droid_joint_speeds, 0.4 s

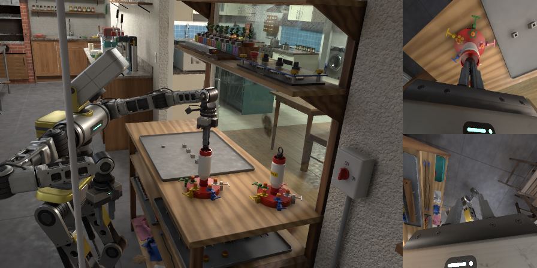R joints 102 93 -98 130 -88 94 -113, 297 -362 101, 0 0 -100, -50 -87 0, 37. L joints 105 5 -86 40 -84 105 -159, 571 80 243, 0 0 -100, 27 96 0, 5. Torso joints 419. Base. Camera 736 -1314 796, -12 93 -35, 99 15 5

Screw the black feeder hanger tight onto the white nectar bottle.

[0.00, 0.00, 0.00, 0.00, 0.00, 0.00, 0.00, 0.67, 0.00, 0.00, 0.00, -0.01, 0.00, 0.00, -0.01, 0.55, 0.000, 0.000, 0.000, 0.000]
